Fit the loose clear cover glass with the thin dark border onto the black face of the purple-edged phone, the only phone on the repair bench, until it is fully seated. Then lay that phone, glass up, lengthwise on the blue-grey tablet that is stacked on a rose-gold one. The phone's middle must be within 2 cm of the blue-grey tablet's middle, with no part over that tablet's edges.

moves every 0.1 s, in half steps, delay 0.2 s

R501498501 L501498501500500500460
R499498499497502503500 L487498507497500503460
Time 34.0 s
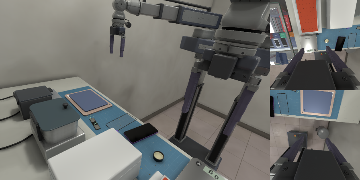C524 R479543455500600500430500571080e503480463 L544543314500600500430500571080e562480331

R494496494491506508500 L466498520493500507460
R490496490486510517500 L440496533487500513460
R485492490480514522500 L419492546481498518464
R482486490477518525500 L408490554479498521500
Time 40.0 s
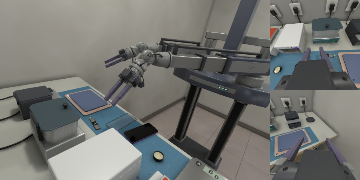C524 R462565468415549480477500597080e540536486 L484573369447562442427500568032e542536411

R503548500e500546500 L500550500e500546500
R503552500e500548500 L501552499e499548499
R500552500e499548499 L501552499e499548499
R500550500e499546499 L503550500e500546500
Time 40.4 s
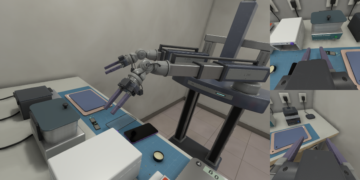C524 R462574468415548480477500597080e540543486 L484582369447561442426500568032e542543411

R501548499e500546500 L501550499e500546500
R503546500e501546499 L501548499e500546500
R501542499e503548500 L501544499e501548501
R501534499e503544500 L500536500e504544504
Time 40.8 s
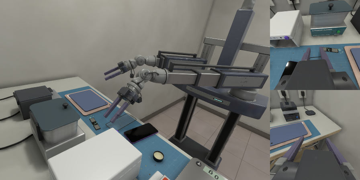C524 R462584468415548480477500597080e540553486 L484592369447561442426500568032e542553411

R501524499e503532500 L501524501e503532503
R503514500e500518500 L501514499e501518501
R501506499e500508500 L501506499e500508500
hold
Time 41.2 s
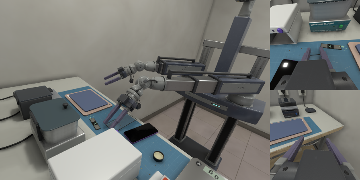C524 R462591468414547479477500597080e540562486 L484600369446560441427500568032e542562411

R500498500
hold
hold
hold
L503500500
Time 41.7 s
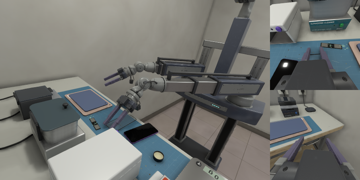C524 R462592468414547479477500597080e540563486 L484601369446560441426500568032e542563411

L501504499503500497500
L500510500504500496500
L500512500507500496500
L500512500507500496500
L501512499506500494500
L501498499500500500500
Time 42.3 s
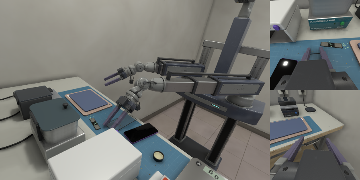C524 R462592468414547479477500597080e540563486 L484603369447563443426500568032e541563410

hold
hold
hold
hold
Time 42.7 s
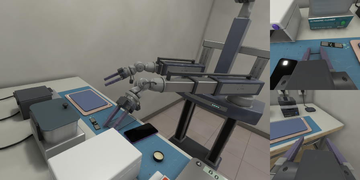C524 R462593468414547479477500597080e540563486 L484603369447563443427500568032e541563410

hold
L507498507
L515500516
L524500527
L529500533
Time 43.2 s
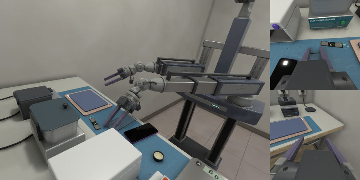C524 R462592468414547479477500597080e540563486 L484603369447563443427500568032e541563411

L534500534
L532500533
L531500531
L525500526
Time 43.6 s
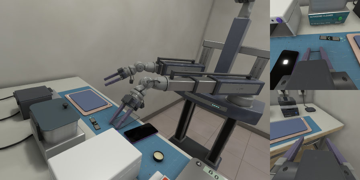C524 R462592468414547479477500597080e540563486 L491603377447563443427500568032e548563417

L518500519
L513498513
L507494507499500501500
L507488507496500504540
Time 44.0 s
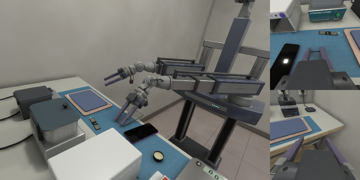C524 R462592468414547479477500597080e540563486 L494603381448563443427500568032e552563420

L521480521491500508540
L542474543490500510540
L556480557493500507540
L560490564497500503534
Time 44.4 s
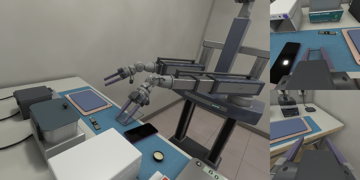C524 R462593468414547479477500597080e540563486 L497600384445559441427500568041e555563424

L556500557501500499500
L549506550503500497500
L534514534506500494500
L520516520507500493500
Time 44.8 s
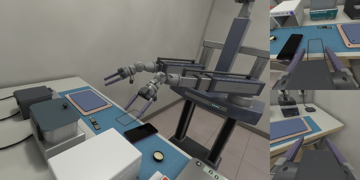C524 R462592468414547479477500597080e540563486 L510599398444558440427500568080e570563437

L507512507506500494500
hold
hold
hold
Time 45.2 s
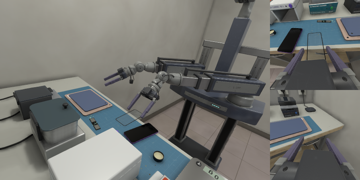C524 R462592468414547479477500597080e540563486 L513602400447562442427500568080e571563438

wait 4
L499504499504500499500
L497508500506500497500
L499508501504500496500
L500506500503500497500
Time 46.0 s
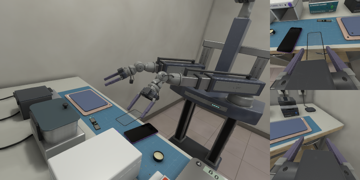C524 R462592468414547479477500597080e540563486 L512602400447563443426500568080e571563438

hold
L501500499
hold
L501498499500500500483
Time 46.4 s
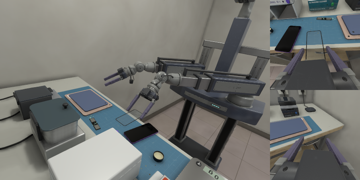C524 R462592468414547479477500597080e540563486 L512604401448565444426500568080e570563437

hold
hold
hold
hold
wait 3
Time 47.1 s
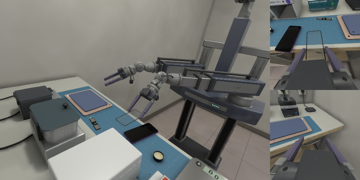C524 R462592468414547479477500597080e540563486 L512603400448565444426500568067e570563437

L501498499500500500494
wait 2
R501494499 L500496500
R501486499e500488500 L500488500e500488500
R501480499e500482500 L501480501e500482500
R501482499e500484500 L503482500e503484500
hold
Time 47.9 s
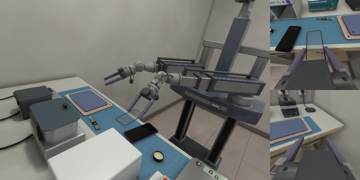C524 R462591468414547479477500597080e540561486 L512602400448565444426500568067e570561437

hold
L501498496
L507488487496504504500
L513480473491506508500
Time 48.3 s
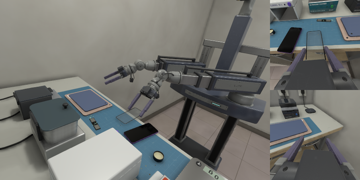C524 R462590468414547479477500597080e540560486 L512601400448565444426500568067e570560437

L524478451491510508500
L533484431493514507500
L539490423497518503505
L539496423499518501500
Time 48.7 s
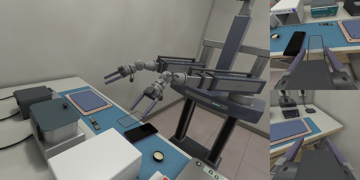C524 R462590468414547479477500597080e540560486 L515598394443560444430500572068e575560433

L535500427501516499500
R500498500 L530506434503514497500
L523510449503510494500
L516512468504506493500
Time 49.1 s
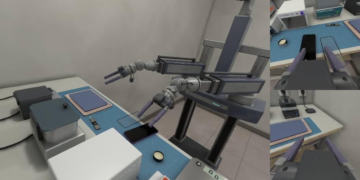C524 R462590468414547479477500597080e540560486 L523598377436560453440500580068e587560414

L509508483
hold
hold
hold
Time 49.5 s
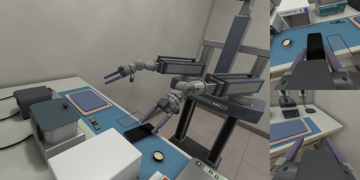C524 R462590468414547479477500597080e540560486 L525599372436563456443500582063e589560409

hold
L493492518497496503517
L484488541497494506500
L474490568496490504500
L467494583499486501500
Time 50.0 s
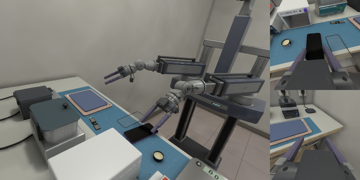C524 R462590468414547479477500597080e540560486 L524598376436561453441500581063e588560413

L465502585501486499500
L470508575504488496500
L480516554507492493500
L487518532509496492500
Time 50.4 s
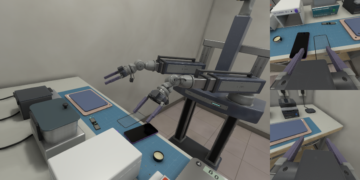C524 R462590468414547479477500597080e540560486 L517599393441562448434500575080e579560429

L494514514507498493500
hold
hold
hold
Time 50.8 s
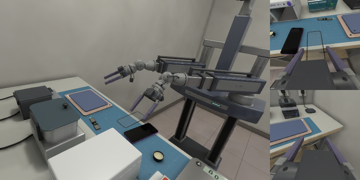C524 R462590468414547479477500597080e540560486 L515602397445566449432500573080e575560432

L501504499501500499500
L500508497504500496500
L500508497504500496500
L501506499503500497500
hold
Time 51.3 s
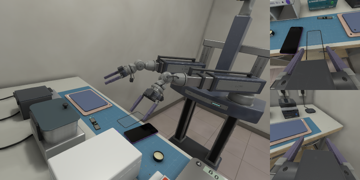C524 R462590468414547479477500597080e540560486 L515603397446568450432500573080e574560431

L501500499
L501500499500500500483
hold
hold
hold
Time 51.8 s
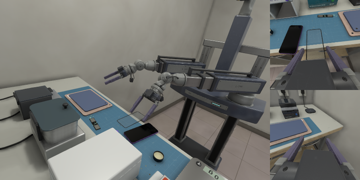C524 R462590468414547479477500597080e540560486 L516604397447569451432500573080e573560431

hold
hold
hold
hold
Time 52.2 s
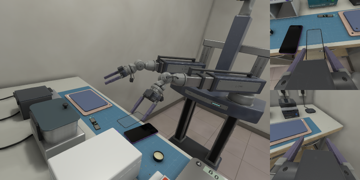C524 R462590468414547479477500597080e540560486 L515604397447569451432500573067e573560431

L500498500500500500494
hold
hold
L501498499
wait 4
R501494499 L501496499
R501486499e500488500 L501488499e501488499
R501480499e500482500 L501480499e501482499
R501482499e500484500 L500482500e501484499
hold
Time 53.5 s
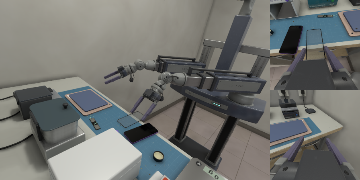C524 R462589468414547479477500597080e540559486 L515603397447569451432500573067e573559431

R500498500
L501500499
hold
hold
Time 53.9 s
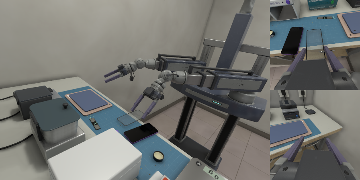C524 R462587468414547479477500597080e540557486 L515601397447569451432500573067e573557431

R501498499 L509486486496504507500
L514476469491506511500
L529476441491510511500
L537484421493512507500
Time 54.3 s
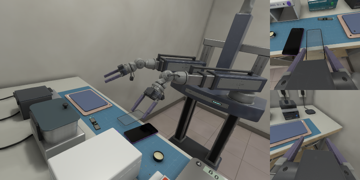C524 R462587468414547479477500597080e540557486 L517599394444566450434500575067e577557429

L542494414497514503500
L536502422501512499500
L526510441504510496500
L517514461504506493500
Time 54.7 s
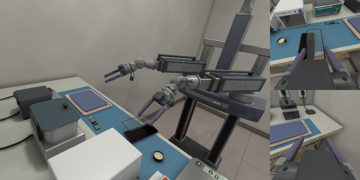C524 R462587468414547479477500597080e540557486 L523597380438564454440500580067e585557418

L509510480503502494500
L504504493
hold
hold
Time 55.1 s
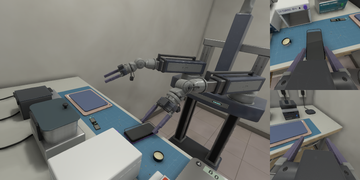C524 R462587468414547479477500597080e540557486 L526599373439567458443500582067e588557409

L500502500501500499500
L503506500503500497500
L503508500501500496500
L501506499501500496500
hold
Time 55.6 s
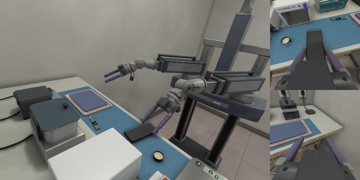C524 R462587468414547479477500597080e540557486 L527600373440569459443500582067e587557408

hold
hold
L500498500500500500510
L500498500500500500509
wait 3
